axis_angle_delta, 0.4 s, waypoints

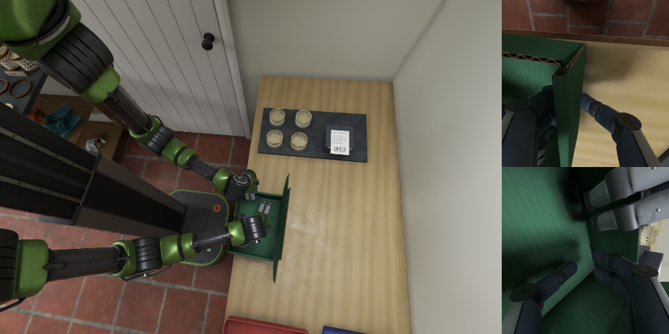R 511 66 848, 15 70 -70, 15 68 72, 19, tips 0 -19 146, 12 17 147, -12 18 146. L 455 135 844, 19 -8 -98, 2 100 -7, 3, tips 0 -2 143, 12 -22 145, -12 -22 145. Base. Camera 565 -126 1881, -13 33 -93, 99 15 -9

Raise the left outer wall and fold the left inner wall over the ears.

right position: 0.3 0.5 0.0; rotation: 0.72 0.60 0.35 0.1; gripper: 1.9; thumb: 0.0 0.0 0.0; index: 0.0 0.0 0.0; middle: 0.0 0.0 0.0
left position: 0.0 0.0 -0.1; rotation: 0.67 0.03 0.74 0.1; gripper: 0.0; thumb: 0.0 -2.1 -1.5; index: 0.0 1.5 -0.5; middle: 0.0 2.0 -0.7
base: 0.0 0.0 0.0
